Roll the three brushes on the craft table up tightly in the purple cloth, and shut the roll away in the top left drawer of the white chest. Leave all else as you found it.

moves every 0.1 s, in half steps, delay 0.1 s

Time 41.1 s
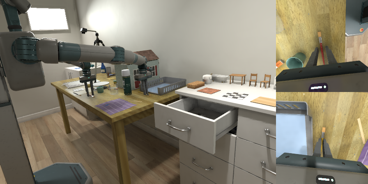C517 R506607587505600503418506442008e464520510 L386607613500600500421500438029e317519658

hold
hold
hold
hold
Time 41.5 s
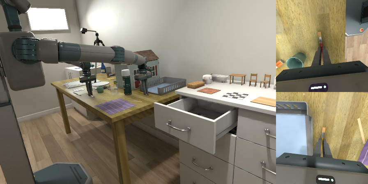C517 R506607587505600503418506442008e464520510 L386607613500600500421500438008e317519658

R499472498 L499472498
R496446493 L501446493
R489426470 L516428471
R476426438501500502500 L531430443
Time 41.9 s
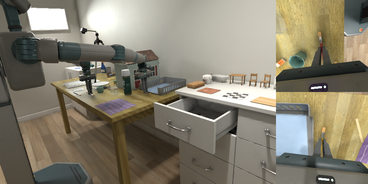C517 R506600586505600503418506442008e467516507 L387601612500600500421500438008e318516659

R467448404499500503500 L552450414
R459470381e550468369 L564474395e619496468
R452488371498498505500 L570490388500502500500
R450494368 L572498385
